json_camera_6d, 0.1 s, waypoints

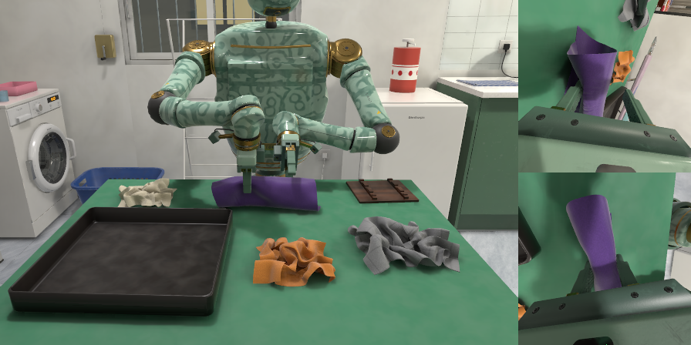R -31 29 1076, 0 81 58, 0 -58 81, 39. L 85 20 1076, -1 79 -62, 0 -62 -79, 70. Base. Camera 479, -1 -93 -36
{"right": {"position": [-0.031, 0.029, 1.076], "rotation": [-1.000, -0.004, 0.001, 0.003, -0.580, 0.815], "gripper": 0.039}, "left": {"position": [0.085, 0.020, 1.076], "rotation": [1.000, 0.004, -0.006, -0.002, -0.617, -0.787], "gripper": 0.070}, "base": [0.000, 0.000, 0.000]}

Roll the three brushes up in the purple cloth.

{"right": {"position": [-0.031, 0.029, 1.076], "rotation": [-1.000, -0.004, 0.005, 0.007, -0.573, 0.820], "gripper": 0.031}, "left": {"position": [0.086, 0.010, 1.074], "rotation": [1.000, 0.000, -0.001, -0.001, -0.326, -0.945], "gripper": 0.070}, "base": [0.000, 0.000, 0.000]}
